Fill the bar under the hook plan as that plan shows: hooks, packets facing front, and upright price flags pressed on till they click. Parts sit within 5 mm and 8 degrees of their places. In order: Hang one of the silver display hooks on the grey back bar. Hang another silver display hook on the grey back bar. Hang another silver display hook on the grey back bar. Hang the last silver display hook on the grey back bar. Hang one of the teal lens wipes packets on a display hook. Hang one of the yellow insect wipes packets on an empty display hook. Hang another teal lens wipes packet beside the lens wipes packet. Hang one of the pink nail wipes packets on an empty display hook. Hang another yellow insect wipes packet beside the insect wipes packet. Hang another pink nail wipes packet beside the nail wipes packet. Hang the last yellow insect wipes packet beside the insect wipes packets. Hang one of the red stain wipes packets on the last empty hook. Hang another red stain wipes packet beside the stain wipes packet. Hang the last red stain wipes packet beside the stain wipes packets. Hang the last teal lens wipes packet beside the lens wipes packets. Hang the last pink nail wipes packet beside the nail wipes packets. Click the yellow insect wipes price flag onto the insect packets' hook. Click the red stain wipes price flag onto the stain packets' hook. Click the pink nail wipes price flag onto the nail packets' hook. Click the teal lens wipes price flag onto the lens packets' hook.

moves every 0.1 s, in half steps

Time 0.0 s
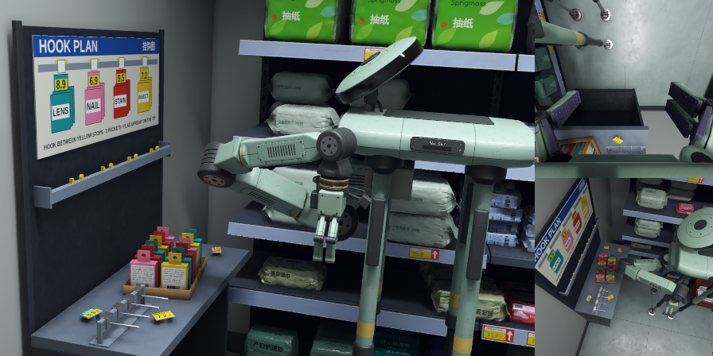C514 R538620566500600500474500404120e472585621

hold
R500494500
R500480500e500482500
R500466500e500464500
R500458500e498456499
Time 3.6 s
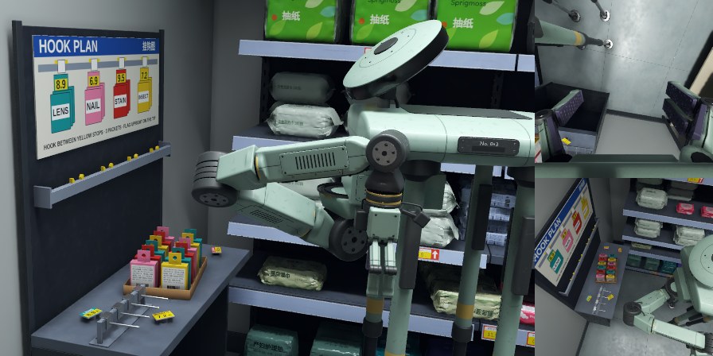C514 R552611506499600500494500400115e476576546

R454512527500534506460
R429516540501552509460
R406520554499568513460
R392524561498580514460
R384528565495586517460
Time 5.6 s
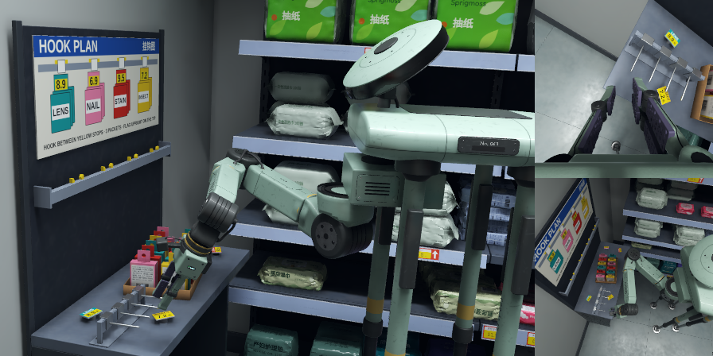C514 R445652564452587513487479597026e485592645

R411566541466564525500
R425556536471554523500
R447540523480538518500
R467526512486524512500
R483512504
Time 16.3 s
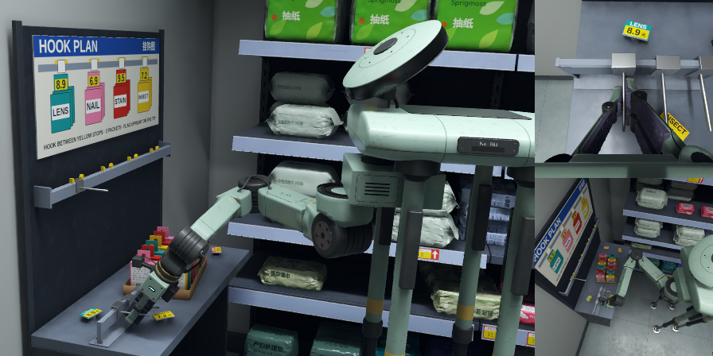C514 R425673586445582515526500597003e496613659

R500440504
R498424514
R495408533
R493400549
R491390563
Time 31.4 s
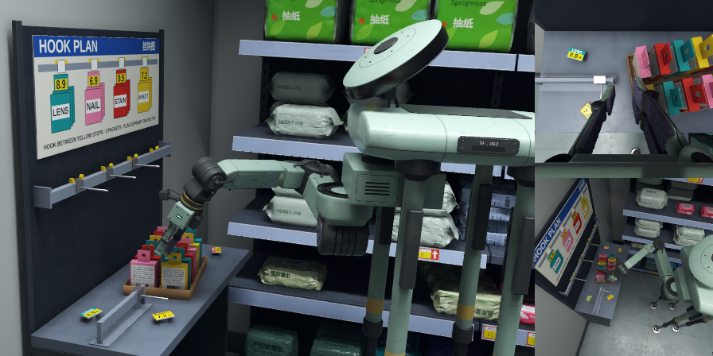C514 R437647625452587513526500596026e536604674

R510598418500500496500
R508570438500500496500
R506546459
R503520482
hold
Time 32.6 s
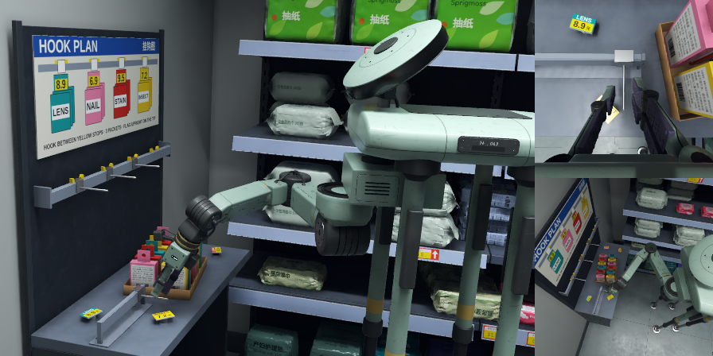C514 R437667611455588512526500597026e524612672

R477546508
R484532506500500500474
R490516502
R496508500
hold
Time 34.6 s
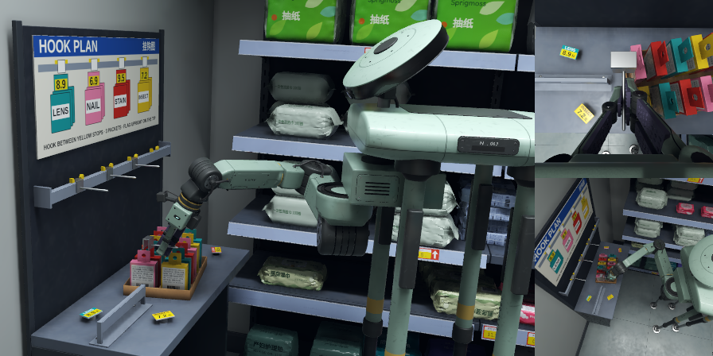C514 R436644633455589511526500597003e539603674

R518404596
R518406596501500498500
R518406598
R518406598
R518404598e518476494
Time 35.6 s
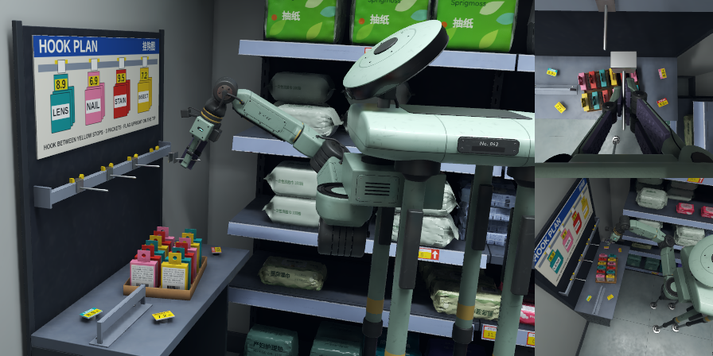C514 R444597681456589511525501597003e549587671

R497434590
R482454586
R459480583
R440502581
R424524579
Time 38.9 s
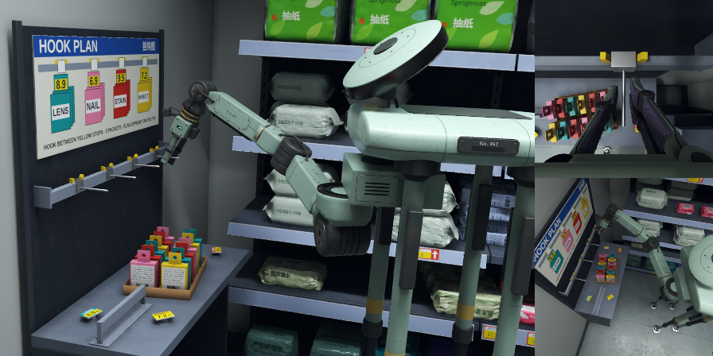C514 R425601717455589510526502597018e520587666

R535464489502490496500
R546476482504480495529
R559492477506468492500
R578510469507454488500
R597518460509440484500
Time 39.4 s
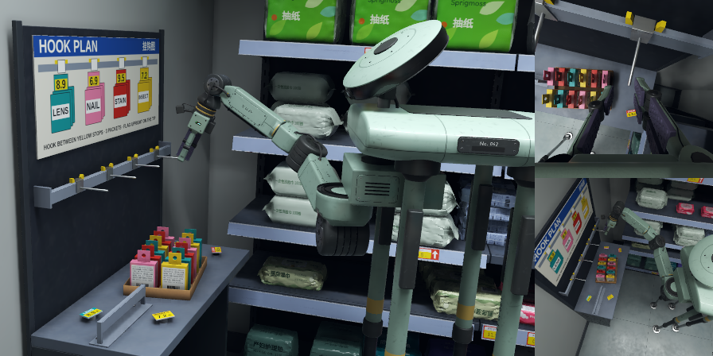C514 R441598711460592504499495600036e532586669

R603524456511434483500
R590530460512434481500
R565542464510436480500e546510504
R541556469510436482500e532508502
R514572476510438482500e511500500
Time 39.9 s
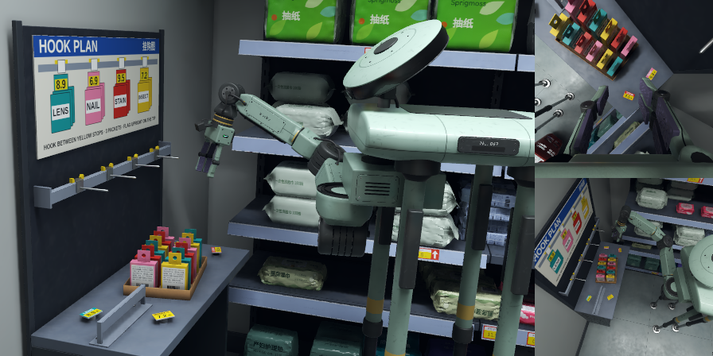C514 R459608702474597495444489582047e547589672

R491590481510436480500e484508502
R470604483512432481500
R459620483513426479500
R457620484512426481500
R460604486511434483500
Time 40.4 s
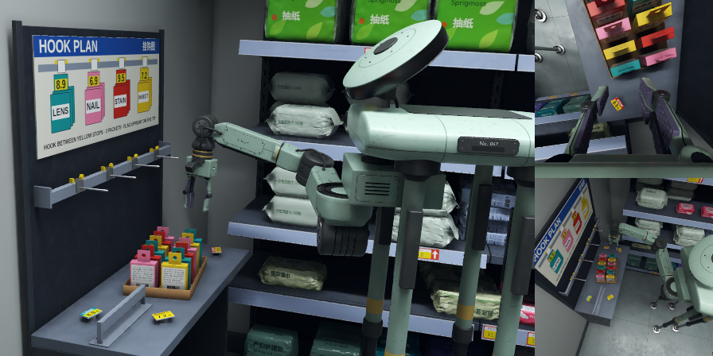C514 R450636698494600496406496533047e538597673

R472580490510450487500
R482552492508466492500
R491528496503482497500
hold
hold
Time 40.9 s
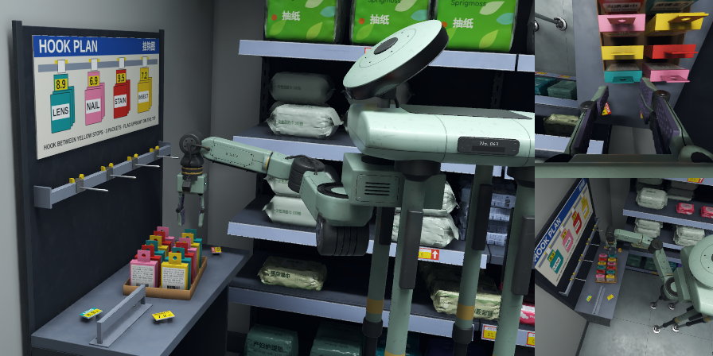C514 R447646697500600500401500511047e532601673

hold
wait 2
R500518496502498501500
R500538494502496501500
R500550494500496500500
R501548498500498500485
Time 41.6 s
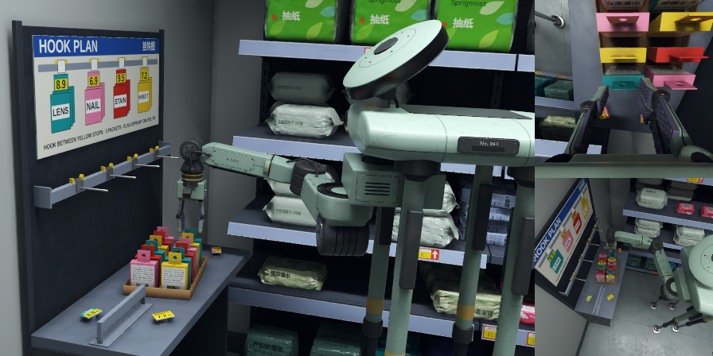C514 R447652696500600500400500510047e534604673

R501532498
hold
hold
hold
R499500502
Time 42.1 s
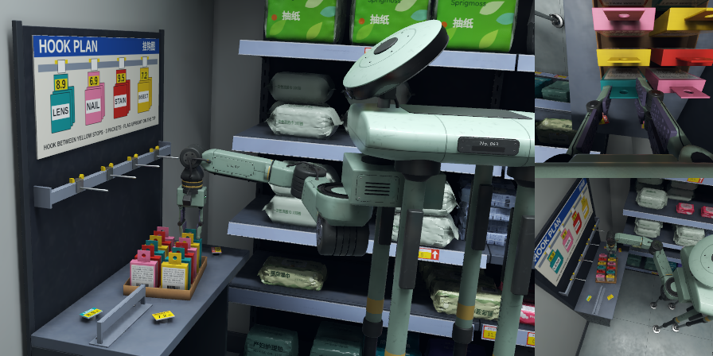C514 R447657695500600500400500509035e535606674

R499500502500500500496
hold
hold
R501482498
R503458499
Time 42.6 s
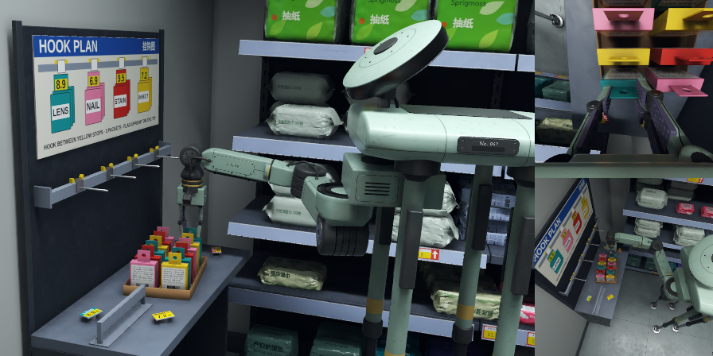C514 R447654696500600501400500509035e534606674

R510424496
R523400492
R532380490e522420488
R535376484500502500500e522414483
R526390474500508500500
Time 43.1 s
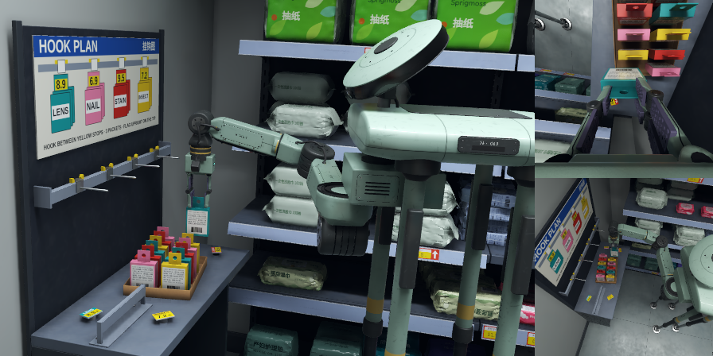C514 R454627693499600501401499510035e539590671

R511412463499516497500
R493434449499528497500
R476450432498538499500
R458464407500550500500
R443474392500560500500
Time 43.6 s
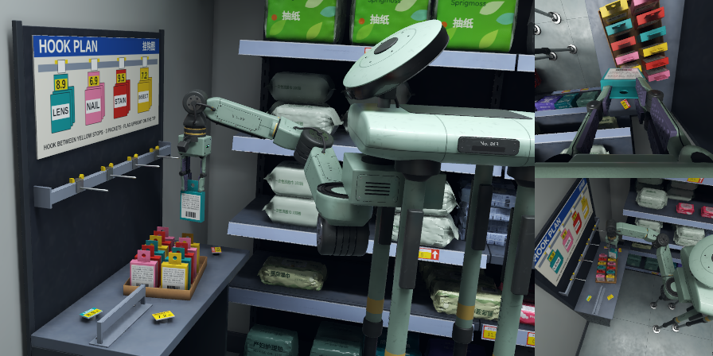C514 R449613675500600501409500541035e536579667

R435478380500568500500e442474478
R432480377497572501500
R432480377497572501500
R432480377499572502500
R431480374500572500500e423476455
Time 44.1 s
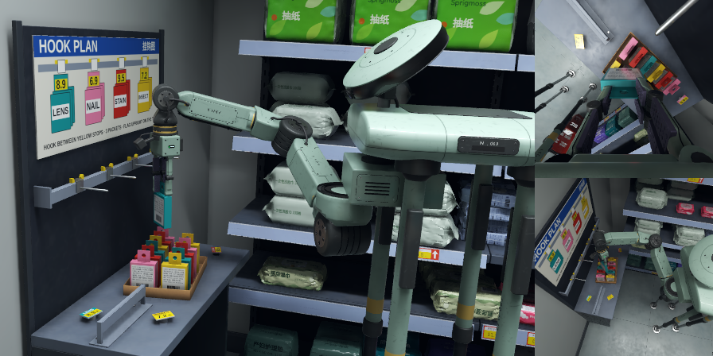C514 R432607644501600501451500587035e519571659

R431478374500572500500e412498457
R432480377497572501500e412496451
R432480377499572502500e418488438
R438480388499566502500e421496439
R446482400500558500500e428500440
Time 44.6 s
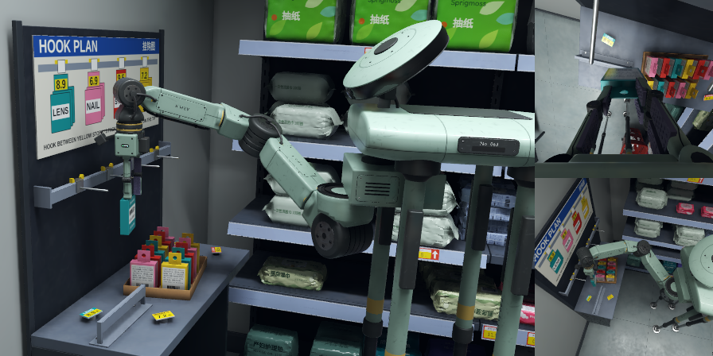C514 R417602615501600500504500600035e497569644

R462490430500542500500
R475492455499528502500
R489496480
hold
R500500500500500500500
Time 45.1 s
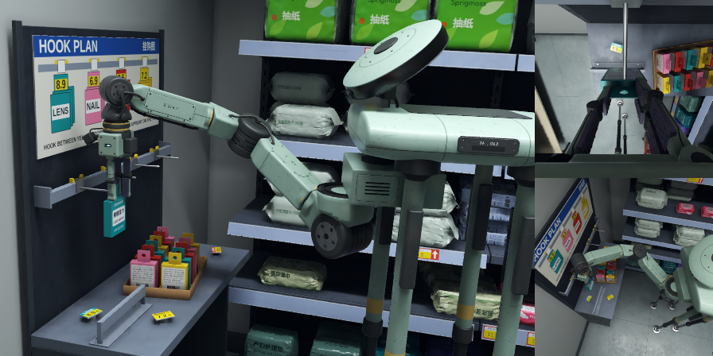C514 R411601604500600500526500597035e490568637

hold
R499500502
R491500505502502501500
R480502507502506501500
R466502508
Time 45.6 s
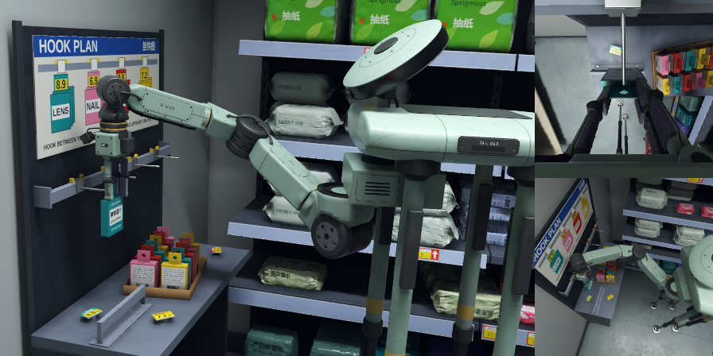C514 R409601605500600500528500596035e489568636

R461504510
R463504511
R473504508501500503500
R485502505
hold
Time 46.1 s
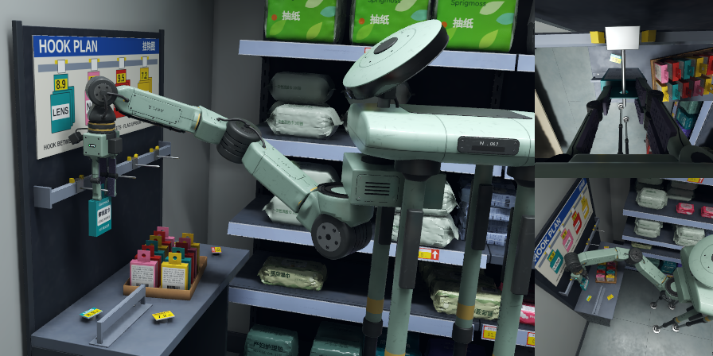C514 R401602607500600501529499596035e484570631

hold
hold
R500500500500500500516
hold
R500502500
hold
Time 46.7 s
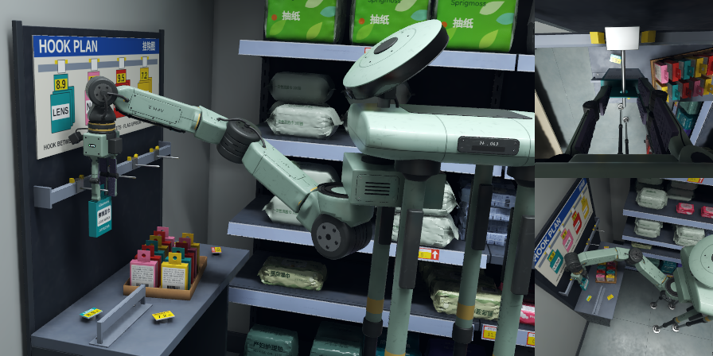C514 R401602607499600501529499596046e484570631

hold
hold
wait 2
R504494500
R512482496500498500500
R523476497497494501500
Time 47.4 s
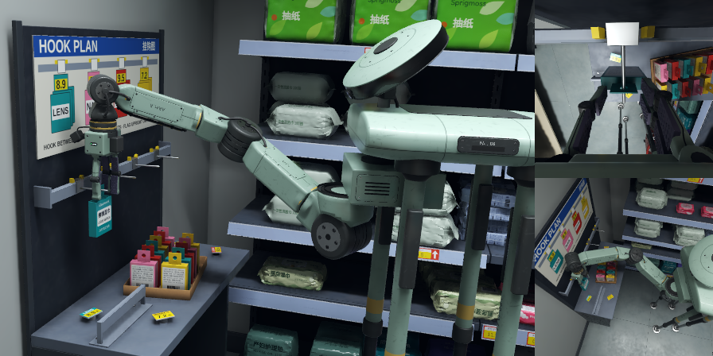C514 R403600607499600501528500596051e484570631

R532482500496486505500
R546502510494474508496
R562522517490460513500
R581542525486444518500
R595556533485432522500
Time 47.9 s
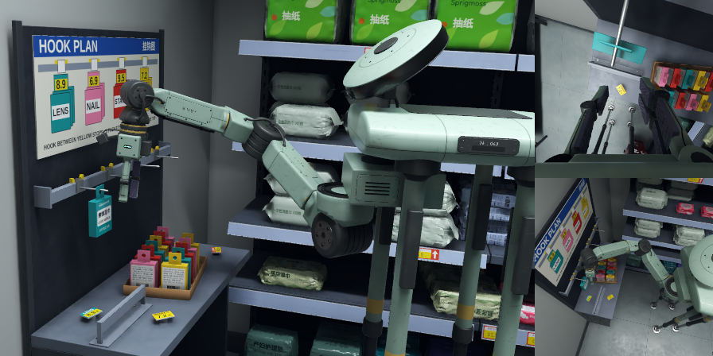C514 R416603610491599493500507600047e500572648

R599566543483422525500
R589574556480418526500
R566582571480418526500
R547592585480416526500
R533596592481416525500
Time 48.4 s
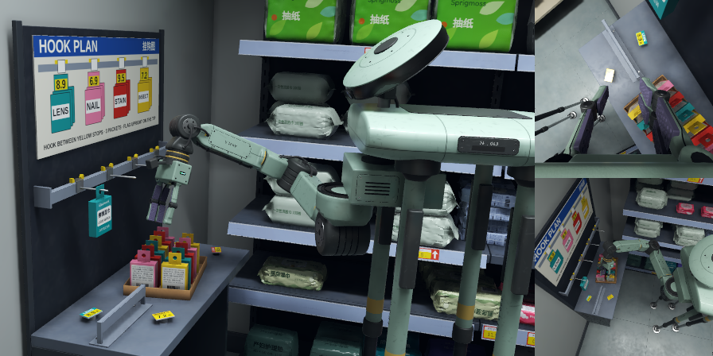C514 R436625628482591464427513568047e525602671

R531596593481418525500
R529592588484422524500e526592504
R526582578486432522500e519550501
R519560560490448518500e514508502
R513542542495464513500e508498501
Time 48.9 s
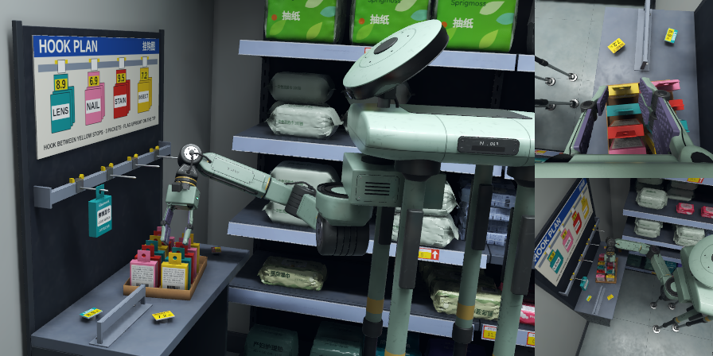C514 R442645647493582444401502515047e532622673

R506520522498480506500
R503508508
hold
R500500500502500501500
hold
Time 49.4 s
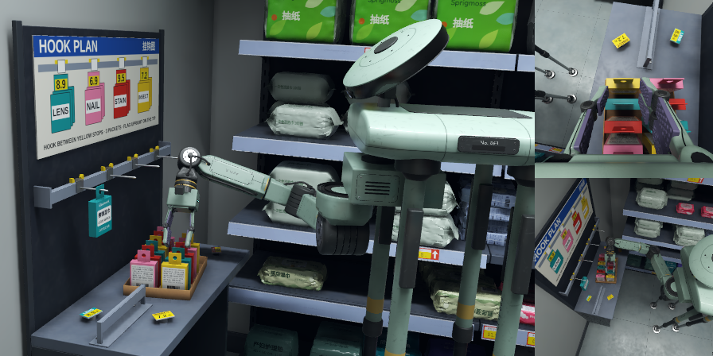C514 R443647649495582443400500509047e532622673

hold
R501516487
R499532476
R500542470
R498536473500500500485
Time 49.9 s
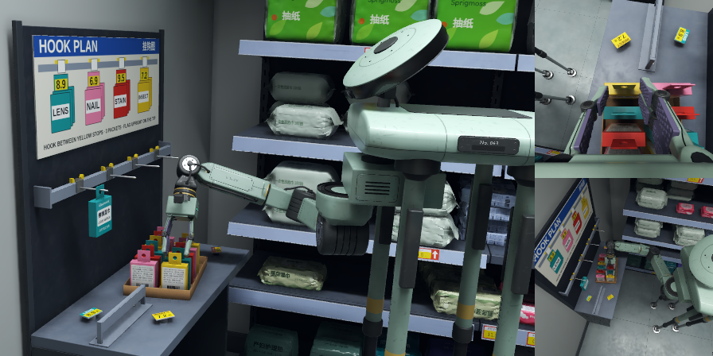C514 R443653644495582443400500509047e533625673

R498524484
R499512493
hold
hold
R500484500
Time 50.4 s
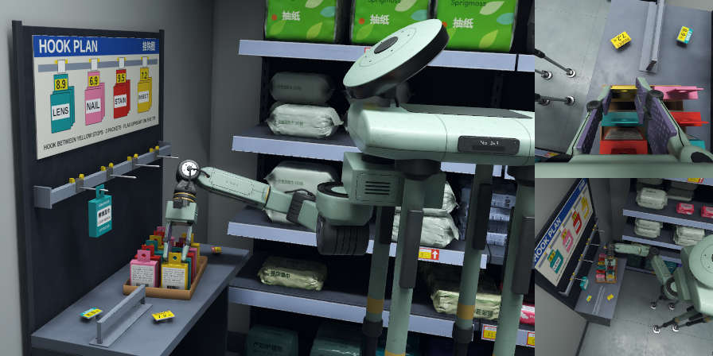C514 R443655643495582443400500509035e533627673

R500460500
R500422500
R502392501
R501372503500502500500
R502370505500504500500e496396498
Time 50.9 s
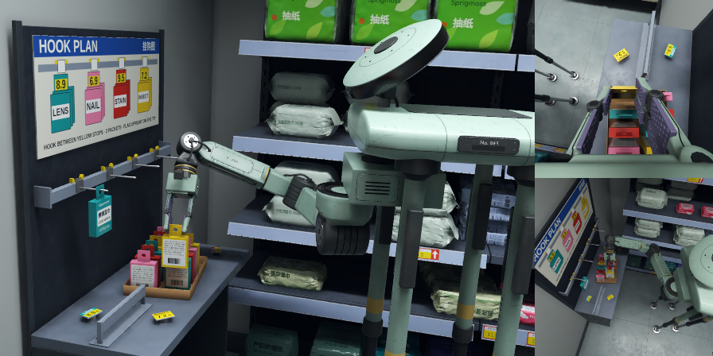C514 R443631643494582443400500510035e531616673

R504384517500512500500e508400497
R506400533500524500500e521424496
R510424554498536499500
R514436575498550499500
R521442602499566502500
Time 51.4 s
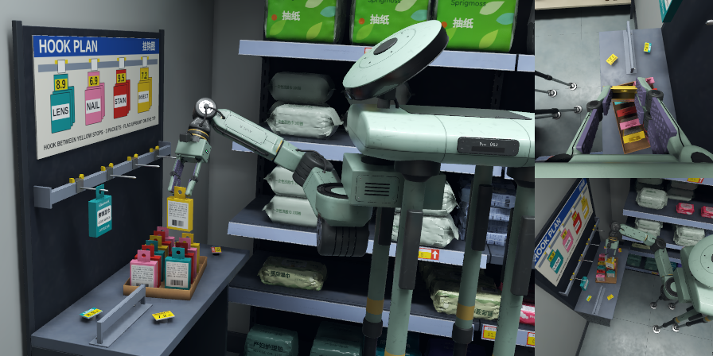C514 R445609656478582447408500539035e537598673

R522444619499578502500
R525448627500584500500
R524450629500586500500
R523454627500584500500
R516462619500582500500
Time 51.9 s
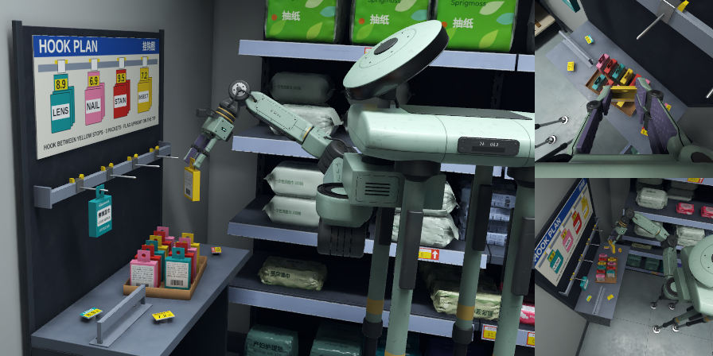C514 R450597686450582472452500588035e555588671

R500480604500576500500
R482496594502572501500
R464516582502568501500
R454528570502560501500
R458528550502546501500
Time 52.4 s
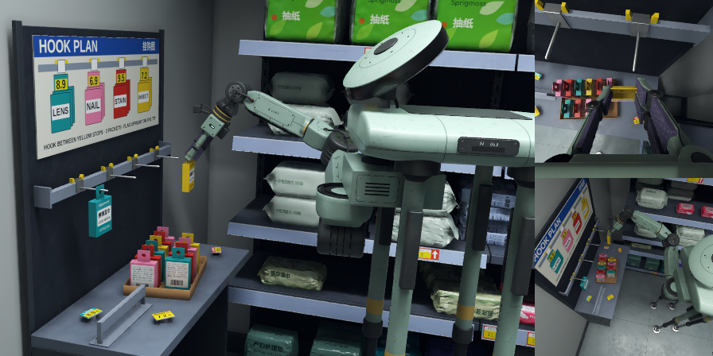C514 R444597711444582509517500599035e555581668

R470520531502530501500
R484512513
R493506501501504498500
hold
R501500498500500500500
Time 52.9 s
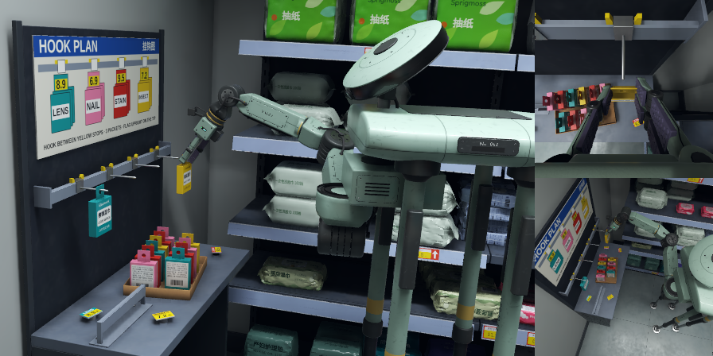C514 R441599713445582515526500596035e552580668

R498500499
R488500502
R477502503502500501500
R464504509
R454502511
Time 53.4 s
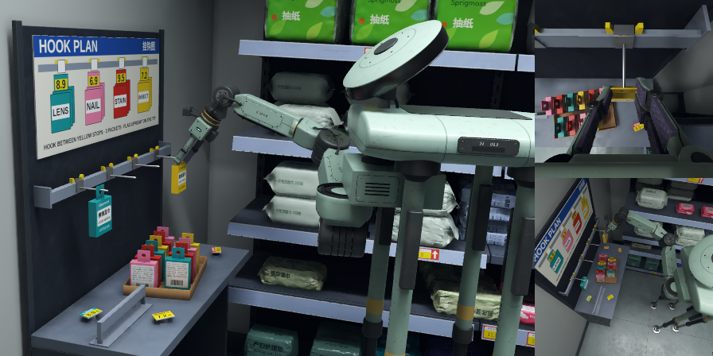C514 R436600714445582516526499596035e548580668

R452502512
R454502511
R463502511
R473504508
R487504505
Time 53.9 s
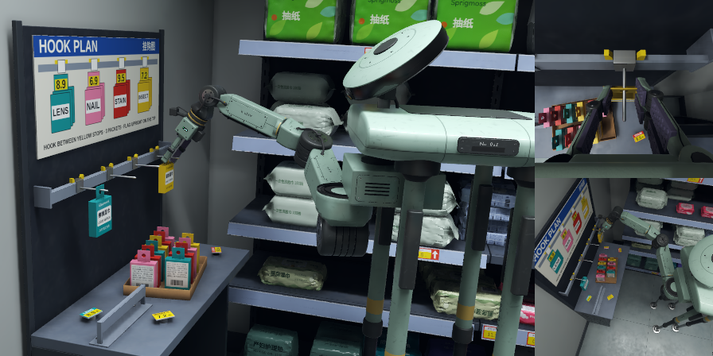C514 R426601717445582515526499596035e536581668

hold
R500500500
hold
R500500500500500500516
hold
hold
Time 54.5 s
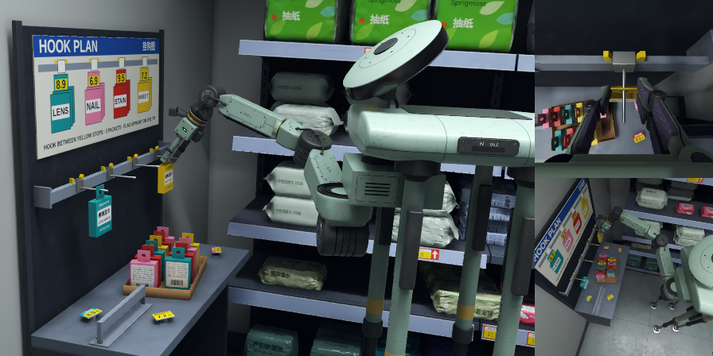C514 R426601717445582516526499596044e535581668

hold
hold
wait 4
R512490496
R530476491
R552454485
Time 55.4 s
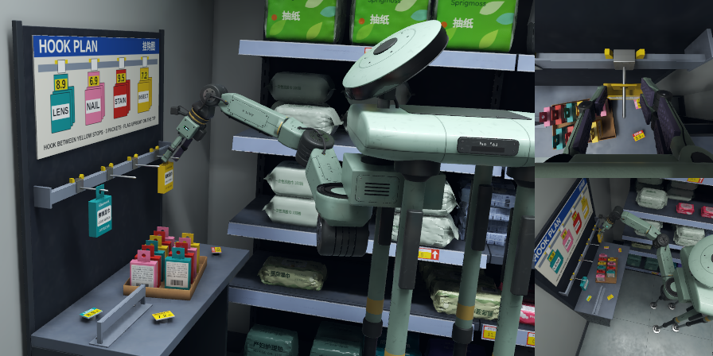C514 R427600716445582516526499596051e538580668

R564442481500500500496e553486498
R559450479500496500500e545494501
R541474474501488498500
R527504461502472494500
R520530446505458489500
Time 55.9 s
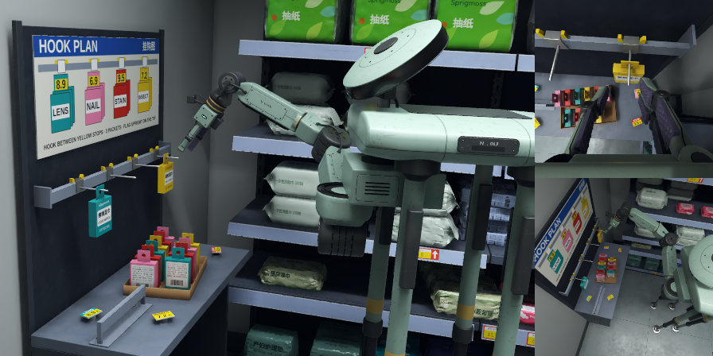C514 R441590709444582512517497598047e549578668

R513562427508440486500
R506586412511426483500
R502602401512416481500
R501606399511414479500
R501608399511412479500
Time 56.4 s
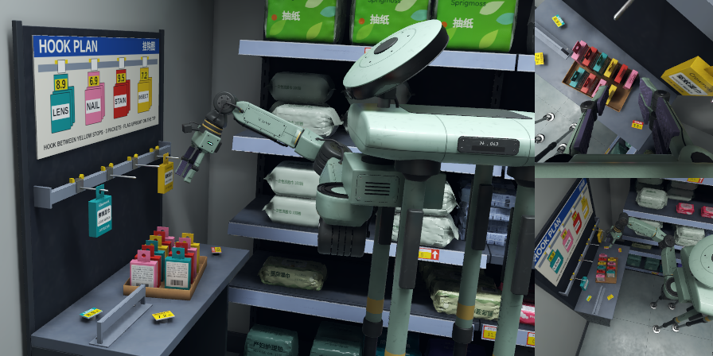C514 R443611687457590488454490588047e550590672

R503606399511414479500
R503608399513412479500
R502602401512414481500
R501592414510424482500
R504578428509436484500
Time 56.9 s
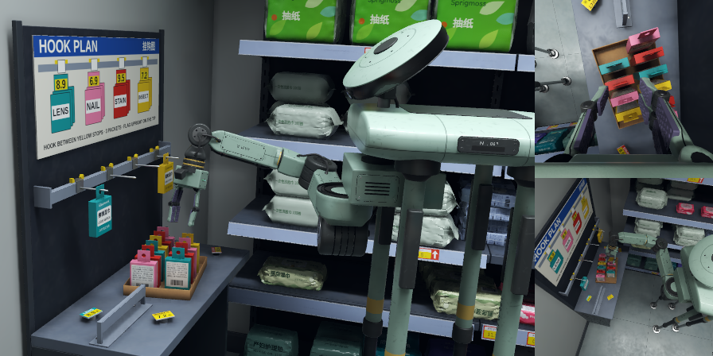C514 R444637663488597477405496532047e540601674

R503556447506454490500
R501534466505472493500
R502514486502486496500
hold
hold
